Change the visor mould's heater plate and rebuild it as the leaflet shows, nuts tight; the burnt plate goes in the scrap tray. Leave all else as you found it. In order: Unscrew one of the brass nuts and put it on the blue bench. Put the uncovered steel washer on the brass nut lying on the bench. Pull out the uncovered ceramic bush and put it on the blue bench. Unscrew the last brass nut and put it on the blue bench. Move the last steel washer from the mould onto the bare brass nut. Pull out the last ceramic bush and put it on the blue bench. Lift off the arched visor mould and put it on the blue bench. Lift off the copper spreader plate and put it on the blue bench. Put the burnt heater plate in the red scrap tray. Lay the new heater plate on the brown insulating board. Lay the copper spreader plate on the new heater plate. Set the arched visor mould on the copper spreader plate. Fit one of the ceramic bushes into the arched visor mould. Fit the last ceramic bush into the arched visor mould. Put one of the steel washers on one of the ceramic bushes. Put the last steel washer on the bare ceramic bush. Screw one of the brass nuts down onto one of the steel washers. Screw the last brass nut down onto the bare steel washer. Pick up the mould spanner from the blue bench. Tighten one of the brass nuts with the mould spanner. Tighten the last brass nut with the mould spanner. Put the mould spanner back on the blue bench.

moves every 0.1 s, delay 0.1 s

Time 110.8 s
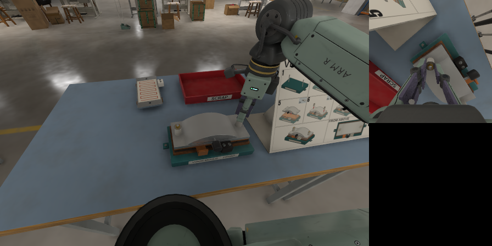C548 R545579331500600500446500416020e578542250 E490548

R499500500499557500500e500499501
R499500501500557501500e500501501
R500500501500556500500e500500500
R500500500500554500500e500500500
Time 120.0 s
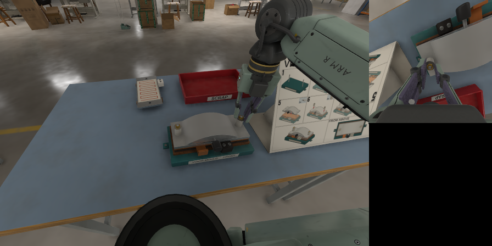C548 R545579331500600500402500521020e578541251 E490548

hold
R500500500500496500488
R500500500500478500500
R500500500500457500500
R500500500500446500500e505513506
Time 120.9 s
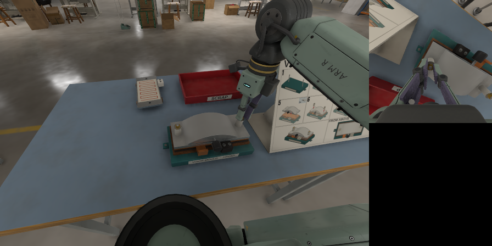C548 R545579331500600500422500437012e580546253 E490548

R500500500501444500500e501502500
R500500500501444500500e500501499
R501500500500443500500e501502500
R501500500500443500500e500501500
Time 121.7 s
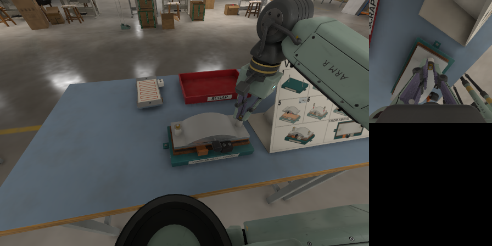C548 R545579331500600500573500432012e580546253 E490548

R501500501501443500500e500500500
R500500501501443500500
R500500502500447499500e506519512
R500500501500465500500
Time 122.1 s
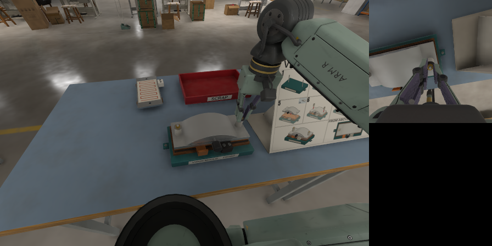C548 R545579331500600500600500505012e581548253 E490548

R500500501501490500510
R500500501501520500507
R500500501500543500500e494480489
R500500500500555500500
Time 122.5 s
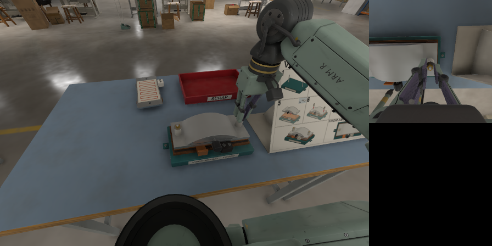C548 R545579331500600500600500506019e581550255 E490548

R500500499500557500500
R500500499500556500500e495488492
R500500500500558500500e499498499
R500500500500556501500e501502500
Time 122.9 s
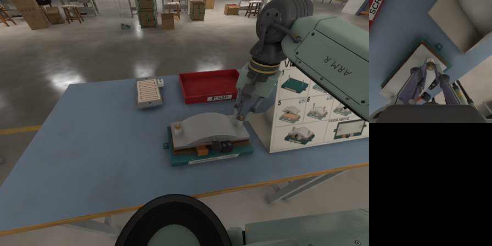C548 R545579331501600500574500433019e578541250 E490548

R500500500500556501500e501501500
R499500499500557500500e500500499
R499500500500557500500e500501500
R499500500500557500500e500501501
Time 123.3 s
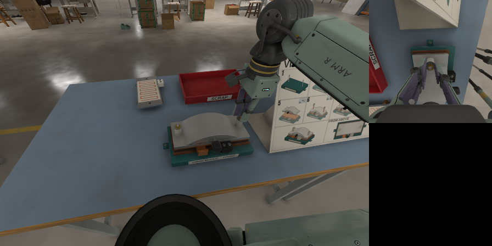C548 R545579331500600500504500400019e578542250 E490548

R500500500500557500500e500500500
R500500500500556500500e501502501
R500500500500557500500e500500501
R499500501500557501500e500500501
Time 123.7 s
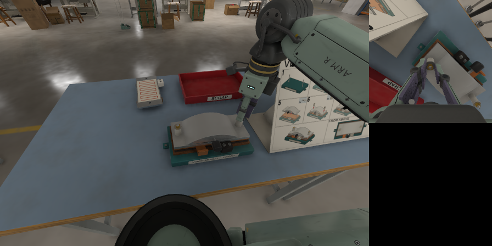C548 R545579331500600500438500421019e578542251 E490548

R499500501500557501500e499498500
R500500500500556500500e500501501
R501500500499554500500e499498500
R500500500500536500500
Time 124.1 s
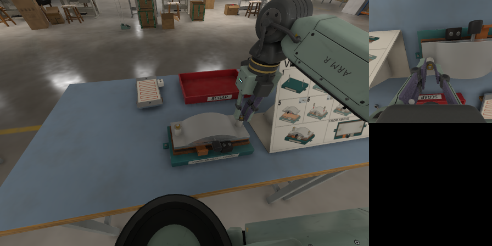C548 R544579331500600500401500489019e578542251 E490548

hold
R500500500500502500500
hold
R500500500500496500489
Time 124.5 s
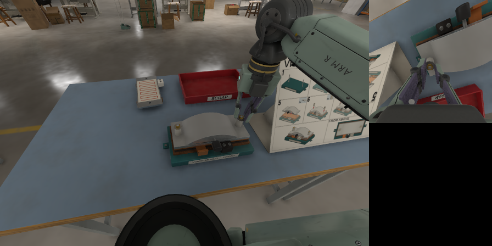C548 R545579331500600500402500521019e578540250 E490548

R500500499500478500500
R500500499500457500500
R500500500500445500500e506515507
R500500500500444500500e501502501
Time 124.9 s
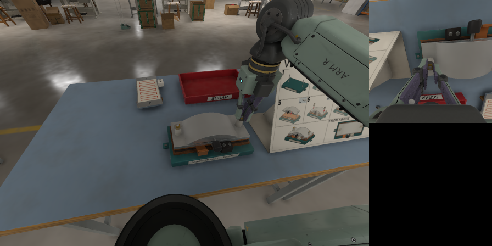C548 R545578331500600500402500482012e580545252 E490548

R500500500500442500500e500499499
R500500500500443500490e499497498
R500500500501443500500e500501500
R500500500501444500500e501502500
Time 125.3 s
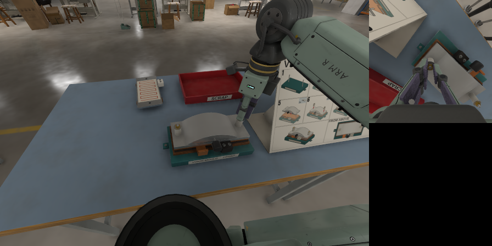C548 R545579331500600500445500416012e580545253 E490548

R500500501500443500500e501501499
R501500501500443500500e501502501
R501500501501443500500e500501500
R501500501501442500500e499497498
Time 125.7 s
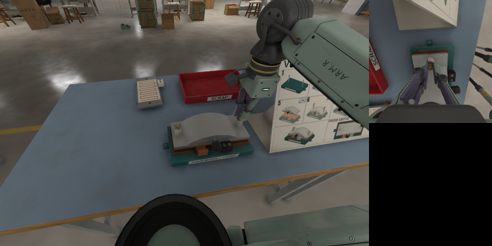C548 R545579331500600500521500402012e580546253 E490548

R500500501501443500500e499498499
R500500501501443500500e499498499
R500500501500444500500e501503502
R500500501500444500500e500500501
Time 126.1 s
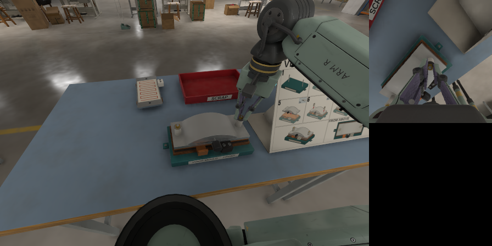C548 R545578331500600500585500448012e580545252 E490548

R500500502501443500500
R500500501501447500500e505516509
R500500501501464500500
R500500501500489500510
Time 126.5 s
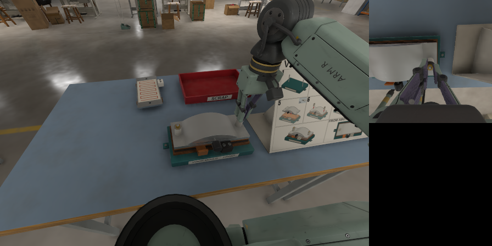C548 R545578331500600500598500520012e581549254 E490548

R500500501500520500508
R500500500500543500500
R500500499500555500500e491474485
R500500499500558500500e492479488
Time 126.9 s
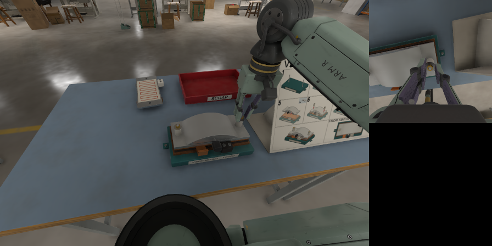C548 R545578331500600500599500488020e580547254 E490548

R500500499500558500500e496490494
R499500500500557500500e501501498
R499500500500557500500e500500501
R500500500500556500500e500499499
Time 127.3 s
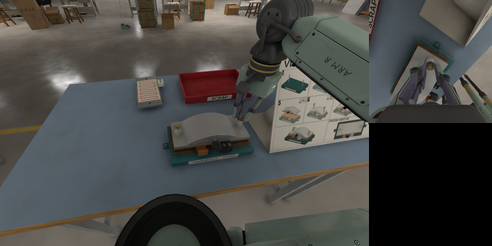C548 R545579331500600500559500419020e578542251 E490548

R500500500500556500500e500500499
R500500500500557501500e501502500
R499500500500557501500e500500500
R499500500500557500500e500500500
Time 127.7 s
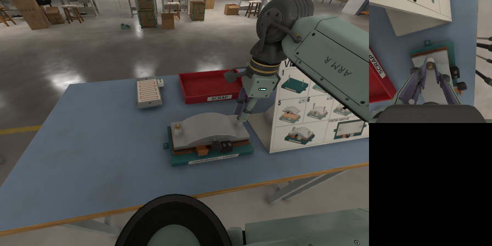C548 R545579331500600500483500401020e578542251 E490548

R499500500500556500500e500500500
R500500500500557500500e500501501
R500500500500558500500e500500500
R500500500500557500500e500501501
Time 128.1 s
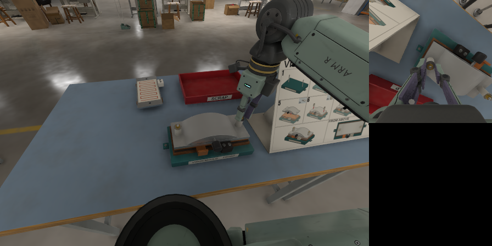C548 R545579331500600500424500435020e578542251 E490548

R500500501500557500500e500501502
R500500501500554500500e500501502
R500500501500535500500
hold
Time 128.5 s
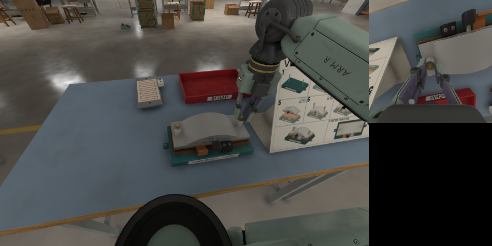C548 R545578331500600500401500516020e578542251 E490548

hold
hold
R500500499500478500488
R500500499500456500500e506515507
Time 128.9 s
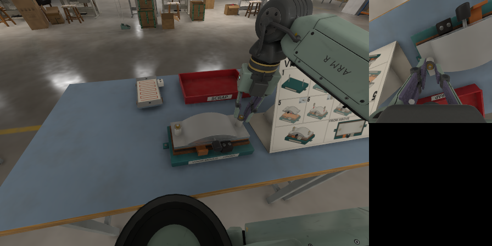C548 R545578331500600500402500521020e578541251 E490548

R500500500500443500500e505513507
R500500500500443500500e501502502
R500500500500444500500e501502500
R500500500500442500500e500500500
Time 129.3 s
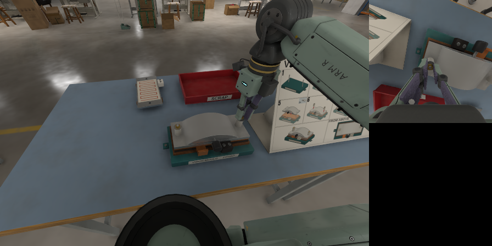C548 R545579331500600500416500446012e580546253 E490548

R501500500500442500500e499497497
R501500500500443500500e499497498
R501500500500443500500e500500499
R501500501501442500500e500500500
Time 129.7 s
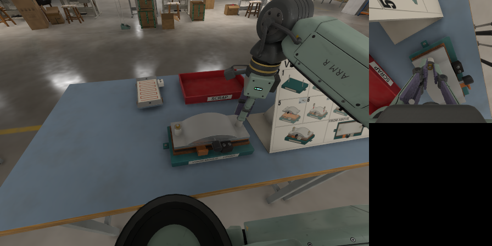C548 R545578331500600500472500404012e580545252 E490548

R501500501501444500500e501503501
R501500501501443500500e500500500
R500500501500443500500e500501502
R500500501501444499500e500500501
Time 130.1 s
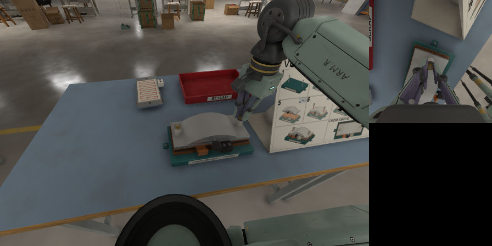C548 R545578331500600500550500413012e580546253 E490548

R500500501501443500500e500500500
R500500502501443500500e501503502
R500500502500443500500e504512508
R500500502500447500500e502506504
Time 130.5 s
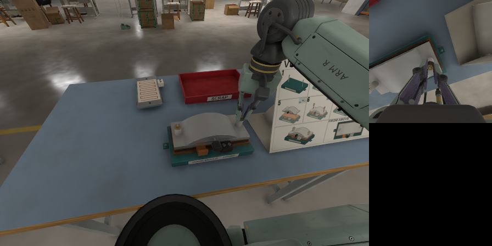C548 R545578331500600500599500485012e580546253 E490548

R500500501501465500500e500500499
R500500501501489500510
R500500501500519500507
R500500501500543500500e492478489
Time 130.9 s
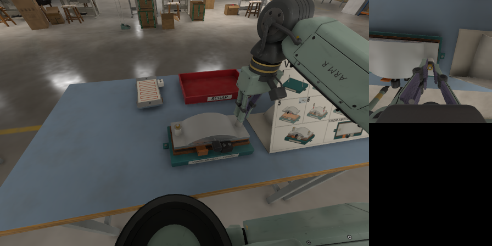C548 R545578331500600500598500522014e581548254 E490548

R500500499500556500500e493482490
R500500498500558500500e496491494
R500500500500557500500e500500499
R500500500500557500500e500499499
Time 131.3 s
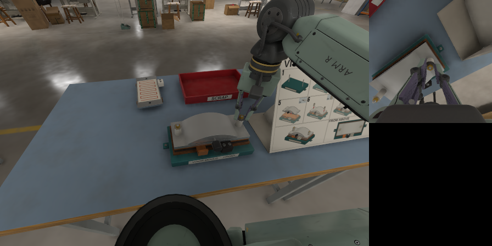C548 R545578331500600500586500450019e578542251 E490548

R499500500500557500500e501501500
R499500499500556501500e501502500
R499500500500557501500e500500500
R500500500500558500500e500501500
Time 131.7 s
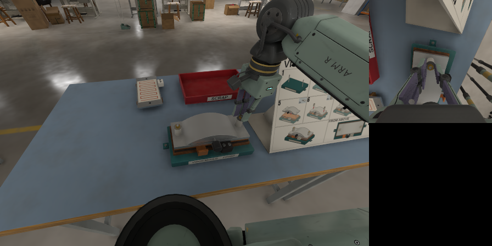C548 R545578331500600500523500403019e578542251 E490548

R500500500500556500500e500501501
R499500500500556500500e500501501
R499499500500558500500e500499500
R499500500500558500500e500500501
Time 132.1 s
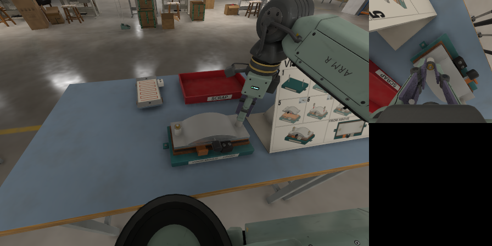C548 R545578331500600500447500415019e578542251 E490548

R500500501500558501500e499498500
R500500501500557501500e500500500
R500500500500557500500e500499500
R500500500499553500500e500499500
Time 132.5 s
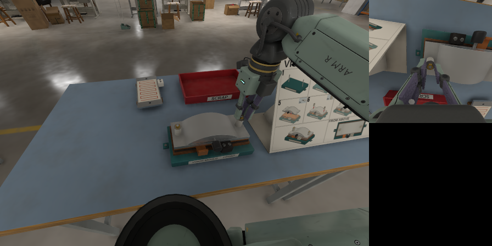C548 R545578331500600500402500480019e578542251 E490548

R500500500499535500500
R500500500500514500500
R500500500
hold
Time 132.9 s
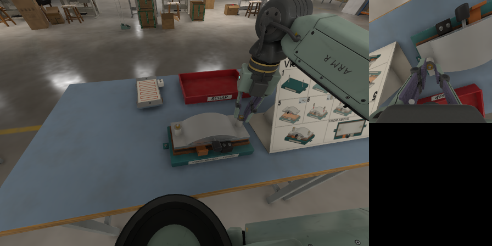C548 R544578331500600500402500521019e578541251 E490548

R500500500500496500487
R500500500500477500500
R500500500500455500500
R500500500500444500500e505513506
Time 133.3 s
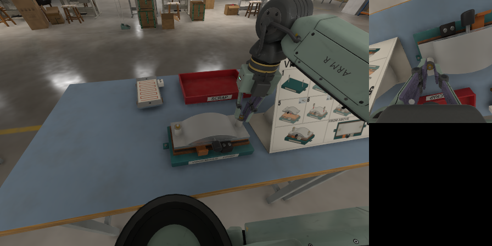C548 R545578331500600500400500509016e579542251 E490548

R500500500500442500500e500499499
R500500500501441500500e499498498
R500500500500441500500e501502499
R500500500500441500500e500501500
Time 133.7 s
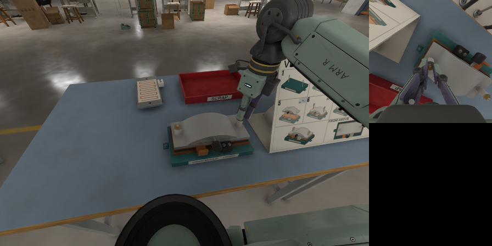C548 R545578331500600500432500427012e580545252 E490548

R500500500500440500500e500500500
R501500500501440500500e500500499
R501500501501441500500e500499499
R501500501501441500500e501503501
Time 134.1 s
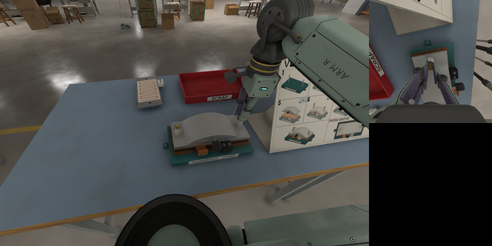C548 R545578331500600500509500400012e580546252 E490548

R500500501500442500500e500501501
R500500501500440500500e499498499
R500500501501444500500e500499500
R500499501501464500500
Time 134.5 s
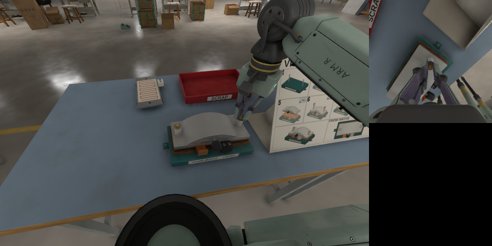C548 R545578331500600500579500439012e580545253 E490548

R500498501
R500498501500497500500
hold
hold
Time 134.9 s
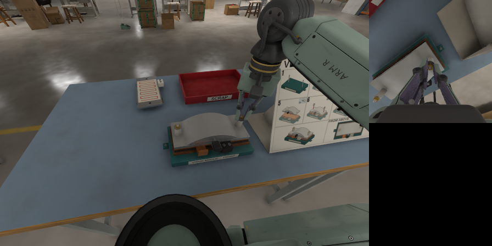C548 R545578331500600499591500458012e580547253 E490548

R500498501501501500510
R500498501501501500507
hold
hold
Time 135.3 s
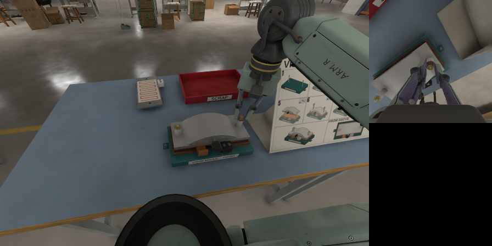C548 R545578331500600500591500458019e580546253 E490548

R500500500500504500500
R500500499500523500500e495487493
R500500499500545500500e493483491
R500500499500557500500e496490495
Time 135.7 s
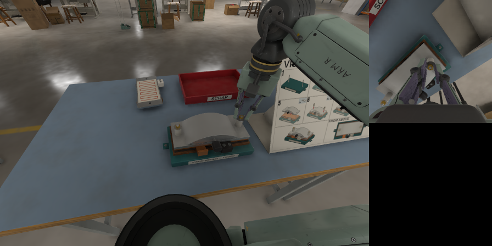C548 R545578331500600500580500440019e579545252 E490548

R499501500500558500500e499498499
R499501500500560501500e499499501
R499501500500560501500e500501500
R500500500500559500500e500500500
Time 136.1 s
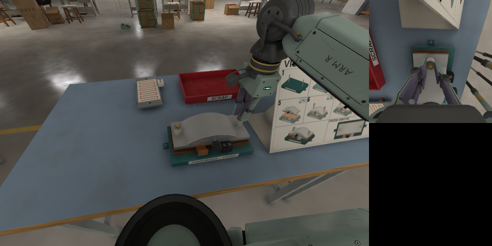C548 R545578331500600500510500401019e578542251 E490548

R500501500500560500500e500500500
R499500500500559500500e501502501
R499501500500555501500e499499500
R500500501500536501500
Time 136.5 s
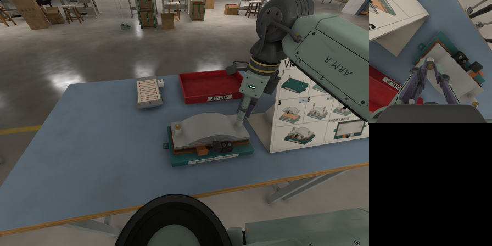C548 R545578331500600500440500420019e578542251 E490548

R501500500500511500488
R500500500500479500500
R500500500500455500500e508519509
R500500500500443500500e505513507
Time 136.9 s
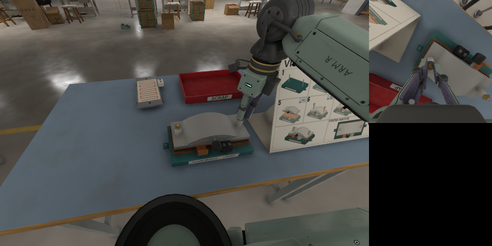C548 R545578331500600500432500427013e579542251 E490548

R501500500500441499500e501503502
R501500500500439499500e500500500
R501500501500441500500e500499499
R501500501500441500500e500499499
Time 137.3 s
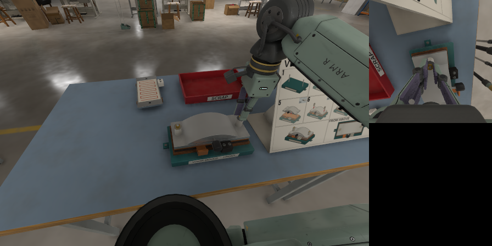C548 R545578331500600500508500400012e580546253 E490548

R501500501501441500500e500499499
R500500501501440500500e500499499
R500500501501443500500e500500500
R500499501500464500500e498496499
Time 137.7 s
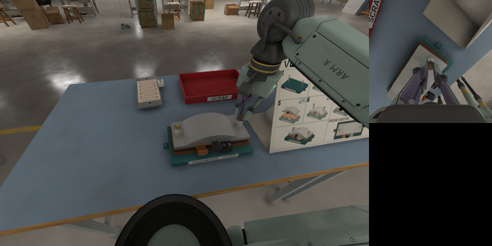C548 R545578331500600500573500431012e580546252 E490548

R500498501500485500500e497492497
hold
hold
hold
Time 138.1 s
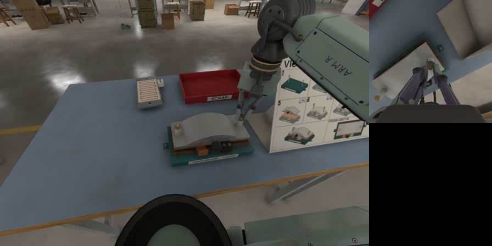C548 R545578331500600500591500458012e579543252 E490548

R500496501
R499491502
R495485508
R489484517e495493522
R480491531500502500500e493495539
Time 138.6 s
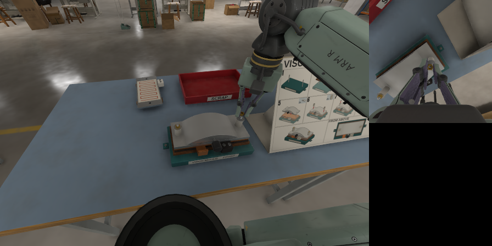C548 R545575332500600500591500458012e578542253 E490548

R472503542e491501551
R469516547500503500500
R470527545
R476539537501502500500
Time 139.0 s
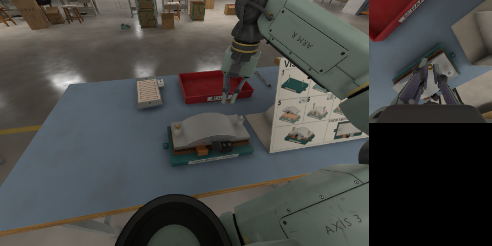C548 R536573345500600499590500456012e575541272 E490548

R482549528
R489554517501501500500
R493552510
R497539503
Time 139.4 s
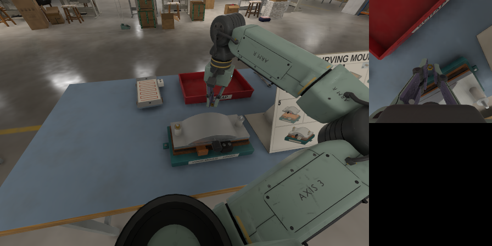C548 R527590359500600499589500454012e573548284 E490548

R500525501
R501511500
hold
hold
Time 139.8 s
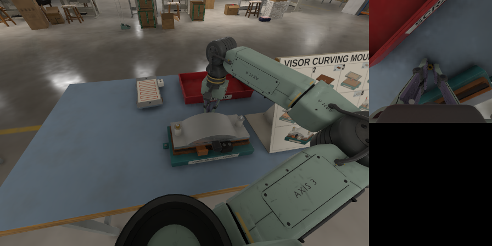C548 R526604361500600500589500453012e574554285 E490548

R500501499500500500510
hold
hold
hold
